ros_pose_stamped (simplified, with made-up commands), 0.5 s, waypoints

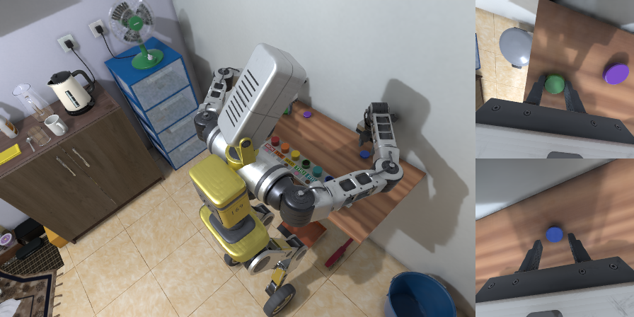R 558 -124 57, 0 0 -100, -10 -100 0, 51. L 521 317 19, 0 0 -100, 9 -100 0, 37. Base. Camera -236 -494 1047, 29 56 -78, 78 -61 -15
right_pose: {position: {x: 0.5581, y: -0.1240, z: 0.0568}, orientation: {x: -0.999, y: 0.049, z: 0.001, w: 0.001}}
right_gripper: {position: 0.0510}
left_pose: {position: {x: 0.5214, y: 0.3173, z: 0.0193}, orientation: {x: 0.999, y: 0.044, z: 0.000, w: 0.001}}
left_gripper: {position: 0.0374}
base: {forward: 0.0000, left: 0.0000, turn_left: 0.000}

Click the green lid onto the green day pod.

left_pose: {position: {x: 0.5147, y: 0.3061, z: 0.0632}, orientation: {x: 0.999, y: 0.044, z: 0.000, w: 0.002}}
left_gripper: {position: 0.0288}
